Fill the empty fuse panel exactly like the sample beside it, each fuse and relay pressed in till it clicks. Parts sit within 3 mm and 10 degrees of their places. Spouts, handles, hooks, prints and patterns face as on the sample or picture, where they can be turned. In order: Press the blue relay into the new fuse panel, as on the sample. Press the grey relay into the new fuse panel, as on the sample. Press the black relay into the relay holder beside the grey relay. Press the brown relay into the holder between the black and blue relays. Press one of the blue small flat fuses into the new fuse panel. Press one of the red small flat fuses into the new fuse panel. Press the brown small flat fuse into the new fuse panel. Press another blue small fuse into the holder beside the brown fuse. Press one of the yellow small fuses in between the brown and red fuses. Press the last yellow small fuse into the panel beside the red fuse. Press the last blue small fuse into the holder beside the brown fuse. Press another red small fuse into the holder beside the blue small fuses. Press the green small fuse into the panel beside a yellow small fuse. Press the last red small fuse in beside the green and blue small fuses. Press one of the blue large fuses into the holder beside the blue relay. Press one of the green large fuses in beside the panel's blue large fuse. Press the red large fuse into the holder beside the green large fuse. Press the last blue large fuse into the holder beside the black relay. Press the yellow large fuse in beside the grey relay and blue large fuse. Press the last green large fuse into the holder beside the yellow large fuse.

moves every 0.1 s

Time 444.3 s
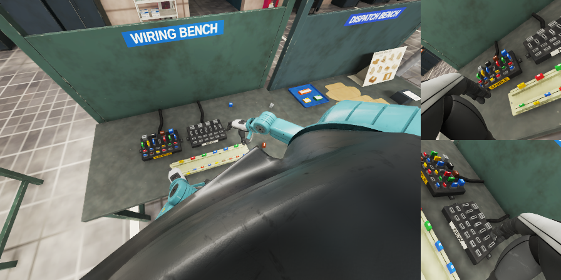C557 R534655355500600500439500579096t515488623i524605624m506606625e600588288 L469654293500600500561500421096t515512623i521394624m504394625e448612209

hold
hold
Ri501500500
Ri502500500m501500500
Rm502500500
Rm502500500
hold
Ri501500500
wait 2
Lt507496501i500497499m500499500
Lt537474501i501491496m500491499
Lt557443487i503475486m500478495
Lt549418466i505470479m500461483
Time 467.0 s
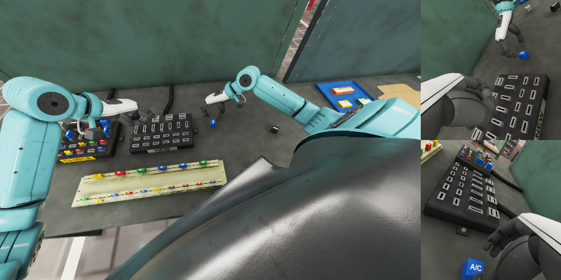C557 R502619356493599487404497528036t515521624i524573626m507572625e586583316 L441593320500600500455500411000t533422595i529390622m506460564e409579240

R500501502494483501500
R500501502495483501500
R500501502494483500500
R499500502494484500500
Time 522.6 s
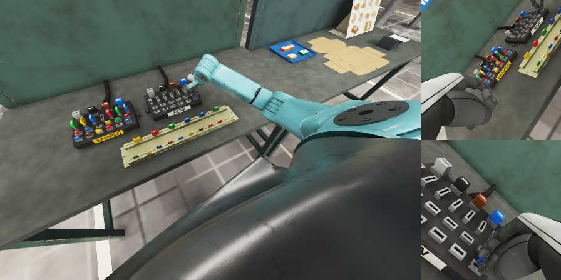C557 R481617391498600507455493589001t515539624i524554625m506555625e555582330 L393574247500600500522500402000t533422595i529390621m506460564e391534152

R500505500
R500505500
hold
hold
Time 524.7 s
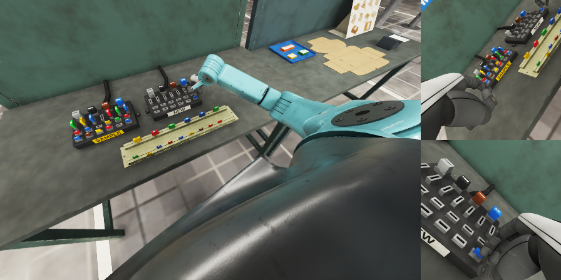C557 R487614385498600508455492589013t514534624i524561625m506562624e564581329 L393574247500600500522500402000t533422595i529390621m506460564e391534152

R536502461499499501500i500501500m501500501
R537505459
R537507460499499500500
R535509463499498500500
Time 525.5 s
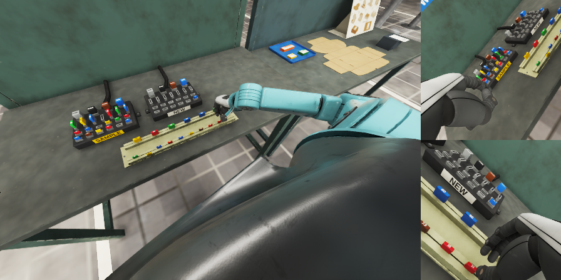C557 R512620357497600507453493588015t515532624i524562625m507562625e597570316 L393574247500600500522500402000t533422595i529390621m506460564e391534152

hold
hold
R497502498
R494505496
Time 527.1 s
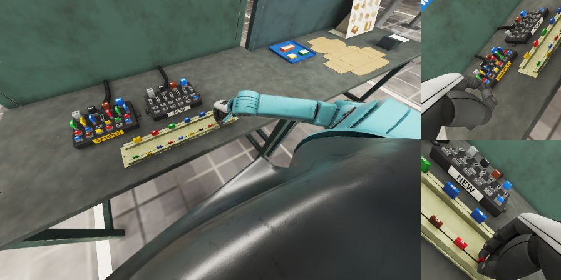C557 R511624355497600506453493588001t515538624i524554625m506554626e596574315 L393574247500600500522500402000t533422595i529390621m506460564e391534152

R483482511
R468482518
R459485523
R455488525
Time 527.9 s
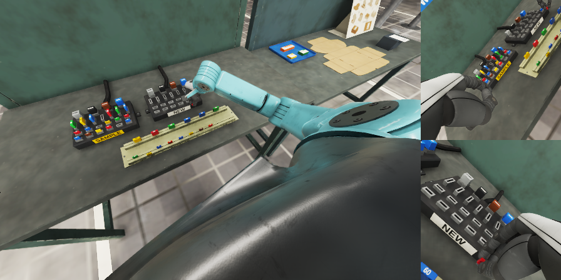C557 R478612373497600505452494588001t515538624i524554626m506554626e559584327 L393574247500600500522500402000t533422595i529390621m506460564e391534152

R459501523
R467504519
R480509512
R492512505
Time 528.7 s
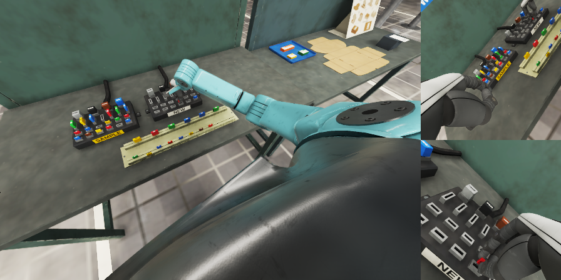C557 R463616382496600506452493588001t515538624i524554626m506554626e543584328 L393574247500600500522500402000t533422595i529390621m506460564e391534152

R499500501500500499500
R499501501500500498500
R499502500
R500504500
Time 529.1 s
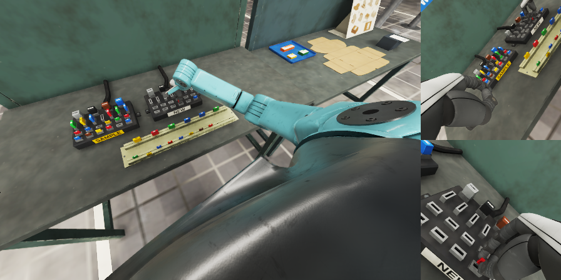C557 R463616382498600506452494588001t515538624i524554626m506554626e542583329 L393574247500600500522500402000t533422595i529390621m506460564e391534152

R500505500
R501505499
R501505499
hold
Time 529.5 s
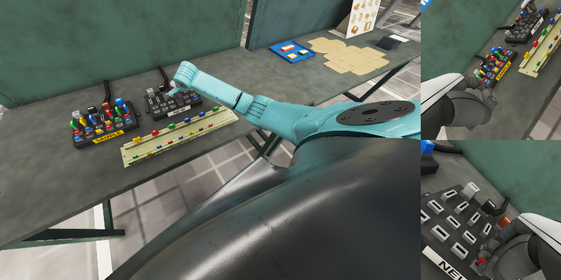C557 R463618382498600507452493588000t515538624i524554626m506554626e542584328 L393574247500600500522500402000t533422595i529390621m506460564e391534152

hold
R501507500t502517494i498492496m500491495
R502511499t503526488i497487494m499487492
R502514499500500499500t504532484i496484493m499484491e504502499
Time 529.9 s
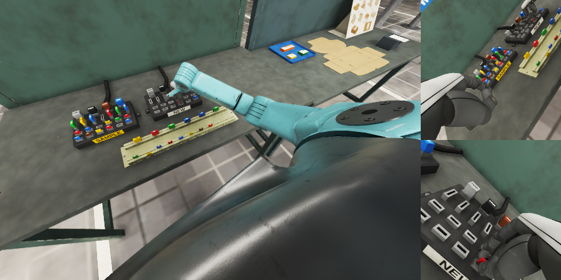C557 R463619382497600507452492587000t514539624i524553625m504553625e542584328 L393574247500600500522500402000t533422595i529390621m506460564e391534152

R502515499i496485493
R503514500
Rt506531485
hold
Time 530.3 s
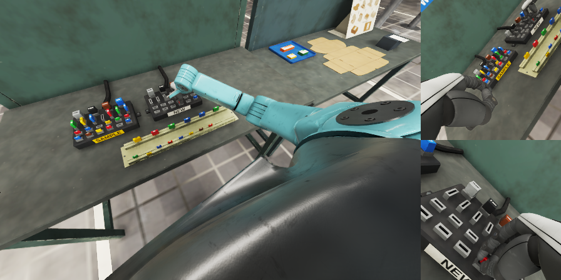C557 R463619382497600508452492587000t513541623i526551624m505554625e543584329 L393574247500600500522500402000t533422595i529390621m506460564e391535152

hold
R502508500t505524489i495490496m500486493
R502503501t504520492i496492497m501488494
R501499501t504517494i496493497m502489495
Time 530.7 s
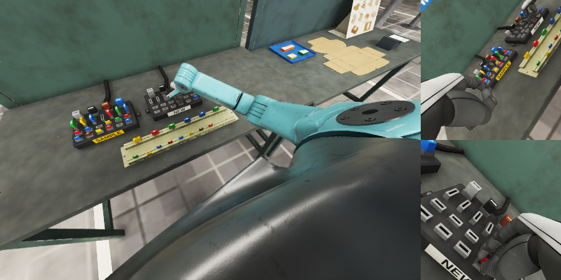C557 R463619381498600507452493587000t513541623i525554626m506555626e543584328 L393574247500600500522500402000t533422595i529390621m506460564e391534152

R501495501t504515495i497493497m502490496
R500491500t503514495m499492496
R499488501t502511496i498493497m499493496
R499488501t501512496i497492497
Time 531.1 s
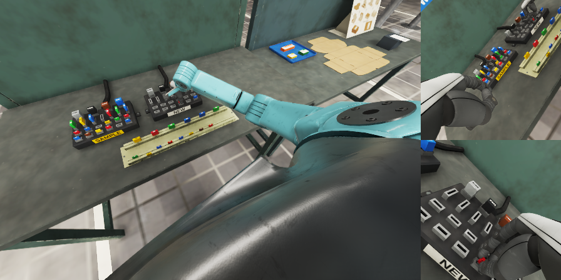C557 R463616381498600507452493587000t514539624i525555626m507554626e542583328 L393574247500600500522500402000t533422595i529390621m506460564e391534151

R499489500m499493496
Rt501510497i498493498m499496498
Rt501508498i499494498m500497499
Rm500497499
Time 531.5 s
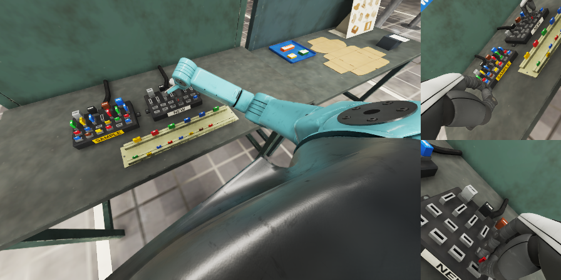C557 R463615381498600507452493587001t514539625i525555626m506554626e542582329 L393574247500600500522500402000t533422595i529390621m506460564e391534152

Rt500508497
hold
R500501499
hold
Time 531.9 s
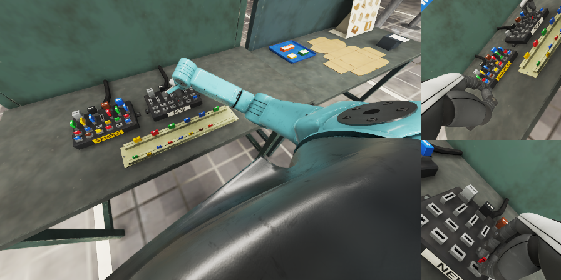C557 R463615381498600507452493588001t514539624i525555626m506554626e542583329 L393574247500600500522500402000t533422595i529390621m506460564e391534152

R500501500
hold
hold
R503493499
R508487496
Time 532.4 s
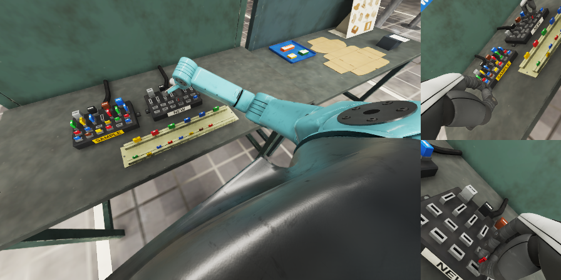C557 R464613381498600507452493588001t514539624i525555626m506554626e542582329 L393574247500600500522500402000t533422595i529390621m506460564e391534152

R522488490500499500500
R538494483
R548499479500499500500
R551503477499498500500t500509497
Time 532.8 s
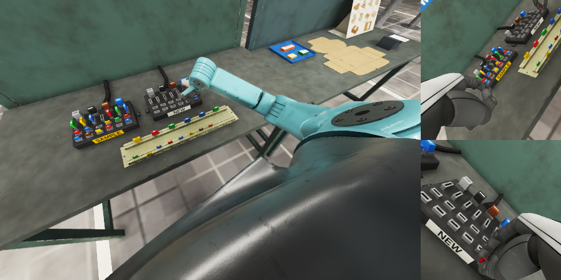C557 R480611374498600507451493587001t514539624i525555626m506554626e558583328 L393574247500600500522500402000t533422595i529390621m506460564e391534152

R551506477t500510497m500496498e559492488
R551507478i498494498e560485486
R552509478500499500500
R550512477t500510496m499495498
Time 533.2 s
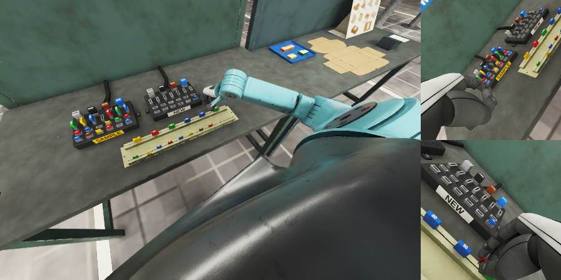C557 R502615364498600507449493586001t514539624i525555626m507554626e584578322 L393574247500600500522500402000t533422595i529390621m506460564e391534152

R544514480499499499500
R535514484499499499500
R521515490500499500500t500508497m500496498
R509514496t500507498i498495498m500497499
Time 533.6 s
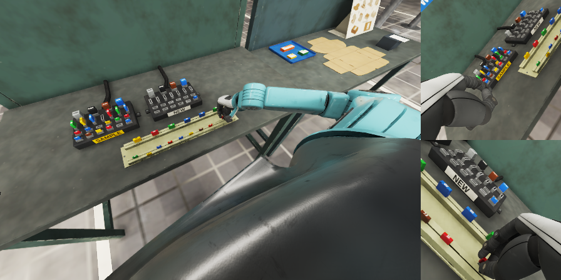C557 R515621358498600507448493585001t514539624i525555626m506554626e599567316 L393574247500600500522500402000t533422595i529390621m506460564e391534152

R503509499
hold
hold
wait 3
R500500501
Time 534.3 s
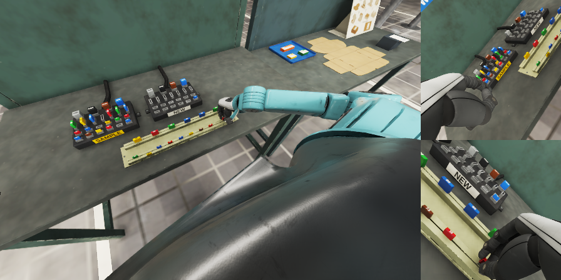C557 R515622358498600507448493585001t513539624i524555626m506554626e600567315 L393574247500600500522500402000t533422595i529390621m506460564e391534152

hold
hold
hold
R499501499500502501500
R498502498500504502500
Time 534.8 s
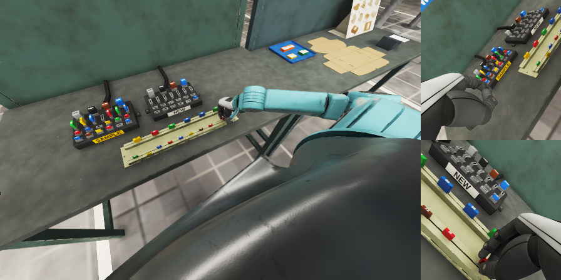C557 R515622358498600507448493585001t513539624i524555626m506554626e600568315 L393574247500600500522500402000t533422595i529390621m506460564e391534152

R499503499
R500503500
hold
R500502500
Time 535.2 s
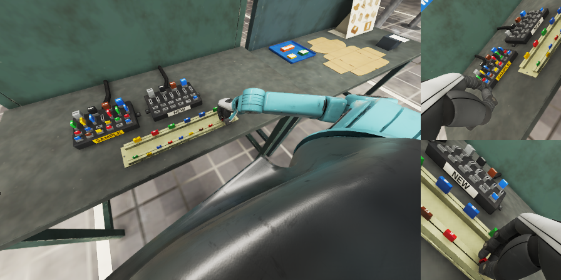C557 R515623358496600507451492587001t513539624i524555626m506554626e600569315 L393574247500600500522500402000t533422595i529390621m506460564e391534152

Rt500508497m500496498
hold
Rt500507498
hold
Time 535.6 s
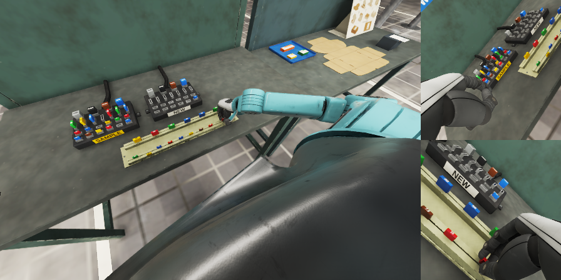C557 R515624358496600507451492587001t513539624i524555626m506554626e599569314 L393574247500600500522500402000t533422595i529390621m506460564e391534152

hold
R500501500
hold
R500502499
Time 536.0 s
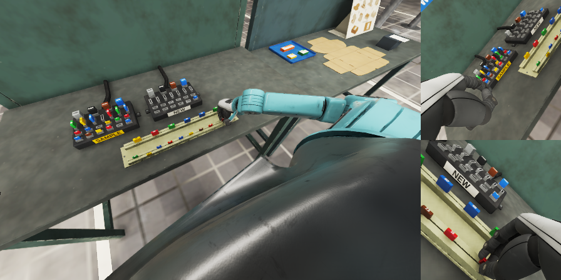C557 R515624358496600507451492587001t513539624i524555626m506554626e599570314 L393574247500600500522500402000t533422595i529390621m506460564e391534152

hold
R500502500
hold
hold
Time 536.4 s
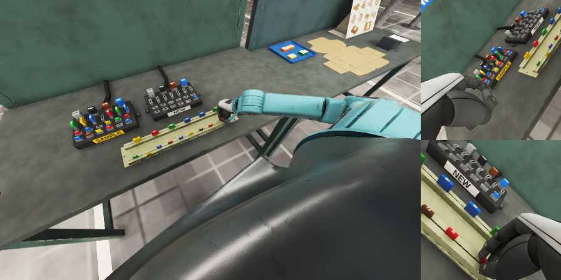C557 R515625358496600507451492587001t513539624i524555626m506554626e599570314 L393574247500600500522500402000t533422595i529390621m506460564e391534152

hold
Rt500504499i500498499m500498499
Rt501500500i500500501m500499500
Rt500499500i500501500m500501500
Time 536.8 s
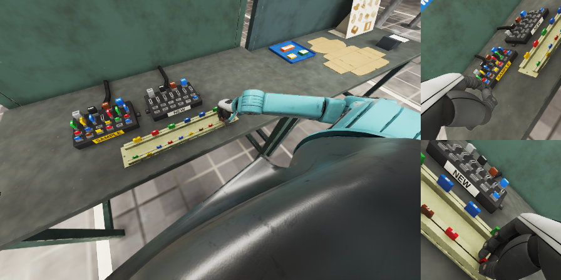C557 R515625358496600507451492587002t513539624i525556626m506555626e599570314 L393574247500600500522500402000t533422595i529390621m506460564e391534152

Rt500498500i499501500m500502500
Rt500497500i500502499m500502499
Rt500496500i500503499m500503499
Rt501492500i500506499m500506499
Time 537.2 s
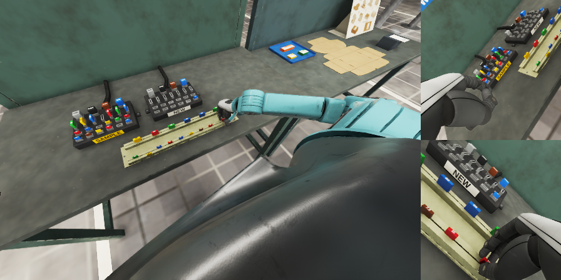C557 R515625358496600507451492587005t513538624i524557626m506557626e599570314 L393574247500600500522500402000t533422595i529390621m506460564e391534152

Rt502494500i500504500m500504500
R500500500t502498500
hold
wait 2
R500498500
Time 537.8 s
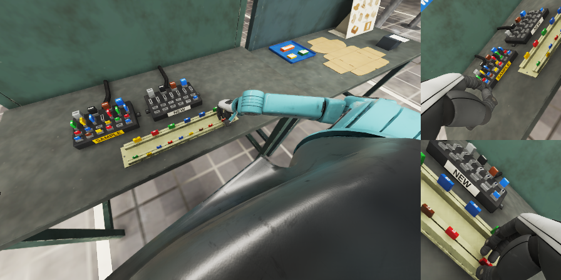C557 R515625358496600507451492587015t515532624i524562625m506562626e599570314 L393574247500600500522500402000t533422595i529390621m506460564e391534152

R500496500
R503492502500501500500
R508489506
R508490506499501500500
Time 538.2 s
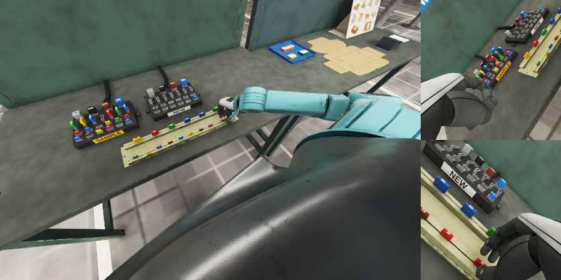C557 R517622359497600507452492587015t515532624i524562625m506562626e601566315 L393574247500600500522500402000t533422595i529390621m506460564e391534152

R504495503
hold
hold
R498503498
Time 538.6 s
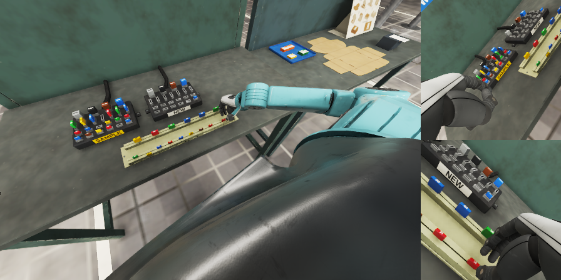C557 R517620360496600506452493588015t515532624i524562625m506562626e601564316 L393574247500600500522500402000t533422595i529390621m506460564e391534152

R495505497500501499500
R494507497
R496508498500500500500t500502500i500497500m501497499
R499507499t500504500i500495500m501494499
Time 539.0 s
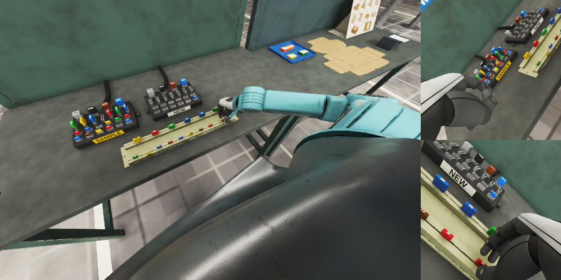C557 R516623358497600506453493588014t515532624i524561625m506561626e599569315 L393574247500600500522500402000t533422595i529390621m506460564e391534152

R500505500t500504500i500495500m500495500
R500503500t500504500i500495500m500495500
Rt500503500i500495500m500495500
Rt500501500i500494500m500495500
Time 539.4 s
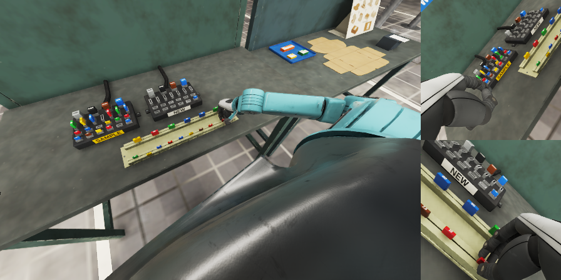C557 R516625358497600506453493588004t515536624i524555626m507555625e599570314 L393574247500600500522500402000t533422595i529390621m506460564e391534152

Rt500502499i499498499m500499499
Rt501508497i498497498m499498498
R500499500t501510497m499498498
R499493500t501511497i499496498m499495498
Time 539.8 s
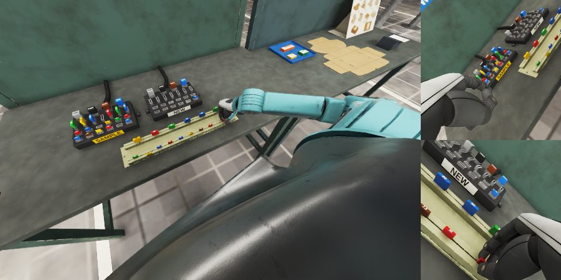C557 R516625358497600506453493588002t515537624i524554625m506554625e599570314 L393574247500600500522500402000t533422595i529390621m506460564e391534152

R496487502i499495498
R486484507t501511497i499494498m500494498
R474484512t501512496i499493498m500494497
R464486516
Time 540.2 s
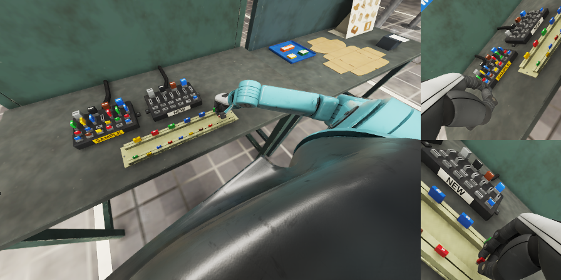C557 R511619360497600506453493588001t515538624i524554625m506554625e594573317 L393574247500600500522500402000t533422595i529390621m506460564e391534152

R457488519
R455490520
R455491520
R455493520
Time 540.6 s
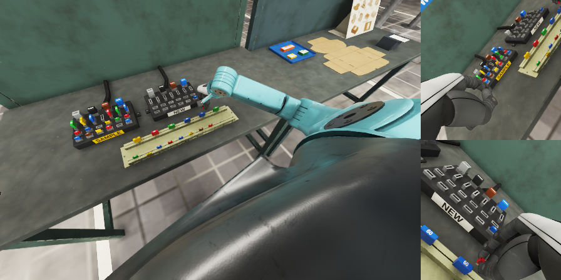C557 R491614369497600506453494588001t515538624i524553625m506554625e573583324 L393574247500600500522500402000t533422595i529390621m506460564e391534152

R455495520
R455497520501500501500
R457498520
R463502517
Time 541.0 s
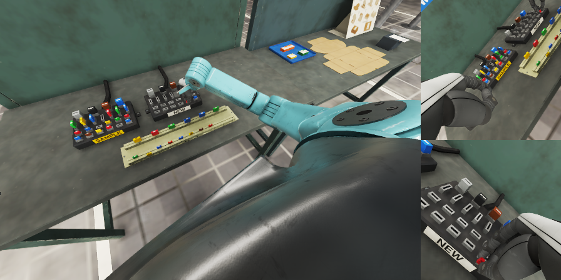C557 R471612378497600506453493588001t515538624i524553625m506554625e551584328 L393574247500600500522500402000t533422595i529390621m506460564e391534152

R471505513
R483509508
R494511503
R499508500e503501501
